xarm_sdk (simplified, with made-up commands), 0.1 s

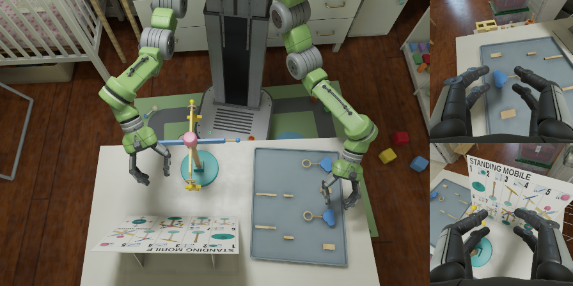R 700 -99 318, 58 40 -71, 57 -82 0, 45, tips 18 -31 147, 18 31 147, -18 31 146, -18 -31 146. L 624 465 112, 76 -7 -64, -10 -100 0, 42, tips 19 29 147, 18 -29 147, -18 -29 147, -18 29 147. Base. Camera 940 186 1201, -38 -14 -91, -20 98 -7
right.set_servo_cartesian([699.6, -98.5, 318.3, -179.7, -44.8, 34.4])
right.set_gripper_position(304)
right.move_thumb(18.0, -30.6, 146.6)
right.move_index(18.4, 30.5, 146.9)
right.move_middle(-18.4, 30.6, 146.4)
right.move_ring(-18.4, -31.0, 146.4)
left.set_servo_cartesian([624.2, 465.1, 111.6, -179.9, -50.1, -5.6])
left.set_gripper_position(286)
left.move_thumb(18.7, 29.4, 146.8)
left.move_index(18.4, -29.0, 146.8)
left.move_middle(-18.4, -29.5, 146.9)
left.move_ring(-18.4, 29.2, 146.9)
base.move(0.0, 0.0, 0.0)

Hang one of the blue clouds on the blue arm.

right.set_servo_cartesian([698.6, -96.6, 319.3, -179.7, -44.8, 34.5])
right.set_gripper_position(306)
right.move_thumb(18.0, -30.7, 146.6)
right.move_index(18.4, 30.8, 147.0)
right.move_middle(-18.4, 30.6, 146.3)
right.move_ring(-18.4, -31.1, 146.4)
left.set_servo_cartesian([623.3, 466.6, 111.5, -180.1, -50.1, -5.4])
left.set_gripper_position(284)
left.move_thumb(18.7, 29.3, 146.8)
left.move_index(18.4, -28.7, 146.8)
left.move_middle(-18.4, -30.3, 146.8)
base.move(0.4, -0.5, 0.0)
